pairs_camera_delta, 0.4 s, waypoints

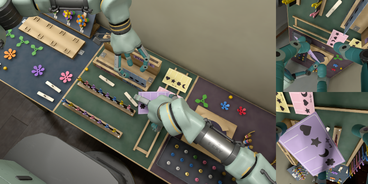R 56 53 772, -17 -3 98, -85 50 -13, 122, tips 0 -73 147, 56 32 148, -60 35 146. L -17 -80 739, 20 67 72, -31 -65 69, 47, tips 0 31 147, 28 -16 147, -27 -15 147. Base. Camera 897, 3 -36 -93

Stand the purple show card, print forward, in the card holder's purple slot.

R: position x=-17 y=-28 z=-9 rotation rx=+13.2 ry=-6.7 rz=-13.7 grip=-15 thumb thumb_x=+0 thumb_y=+4 thumb_z=+1 index index_x=+0 index_y=+0 index_z=+0 middle middle_x=+4 middle_y=-5 middle_z=+1 | L: position x=-1 y=+1 z=-37 rotation rx=-9.2 ry=-5.2 rz=-15.3 grip=+1 thumb thumb_x=+0 thumb_y=+0 thumb_z=+0 index index_x=+0 index_y=+0 index_z=+0 middle middle_x=+0 middle_y=+0 middle_z=+0 | base forward=+0 left=+0 turn_left=+0.0
